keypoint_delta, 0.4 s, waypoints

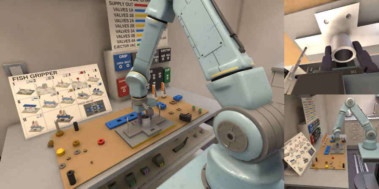R -24 350 565, 1 100 0, 80 -1 60, 43. Base. Camera 410, -2 37 93, 100 6 0

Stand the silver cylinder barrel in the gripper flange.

R500500500488500491512500509
